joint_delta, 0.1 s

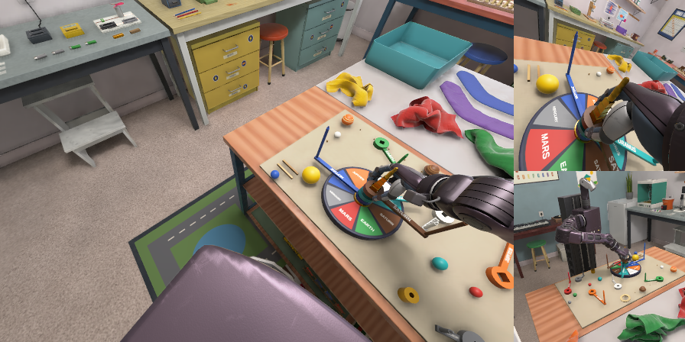R joints 98 52 -114 123 58 -37 65, 452 -65 92, -10 26 -96, 89 46 3, 37, tips 13 15 104, 20 64 105, 6 64 105, -9 36 46, -18 36 42. Torso joints 564. Base. Camera 107 39 515, 43 32 -85, 59 -80 0

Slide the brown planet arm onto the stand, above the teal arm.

R480497502497474501511485t503534488i498481495m499483494r500500500l500500500 B500500500
